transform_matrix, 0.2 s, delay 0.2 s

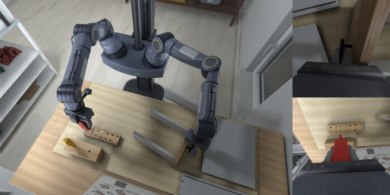R 658 -21 229, 13 0 -99, -1 100 0, 42. L 558 510 85, 4 1 -100, -26 -97 -2, 11. Base. Camera 854 364 988, -48 -17 -86, -31 95 -2
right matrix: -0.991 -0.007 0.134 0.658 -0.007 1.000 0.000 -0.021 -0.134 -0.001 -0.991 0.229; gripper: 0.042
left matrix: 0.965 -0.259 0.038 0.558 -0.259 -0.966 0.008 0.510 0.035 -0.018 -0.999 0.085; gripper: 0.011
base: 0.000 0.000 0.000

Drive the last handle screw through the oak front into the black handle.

right matrix: -0.992 -0.007 0.129 0.657 -0.006 1.000 0.011 -0.020 -0.129 0.010 -0.992 0.239; gripper: 0.032
left matrix: 0.965 -0.259 0.036 0.557 -0.259 -0.966 0.010 0.509 0.032 -0.019 -0.999 0.086; gripper: 0.000
